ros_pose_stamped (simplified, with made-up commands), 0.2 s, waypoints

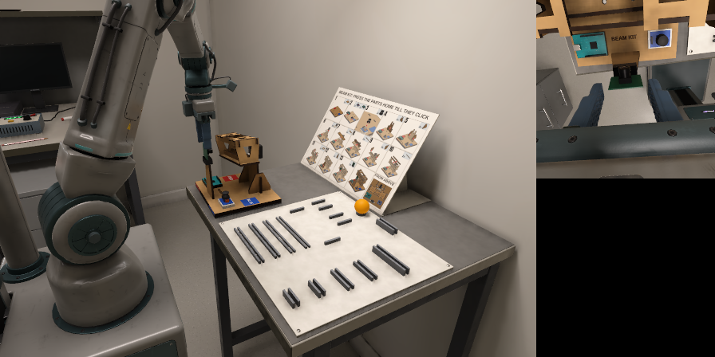R 353 355 1050, 1 0 -100, -2 -100 0, 52. Base. Camera 123 -554 1370, 38 82 -43, 90 -43 -1
pose: {position: {x: 0.3534, y: 0.3546, z: 1.0498}, orientation: {x: 1.000, y: -0.010, z: 0.007, w: 0.000}}
gripper: {position: 0.0521}
base: {forward: 0.0000, left: 0.0000, turn_left: 0.000}

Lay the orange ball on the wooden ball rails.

pose: {position: {x: 0.3597, y: 0.3504, z: 1.1016}, orientation: {x: 1.000, y: -0.014, z: 0.007, w: 0.001}}
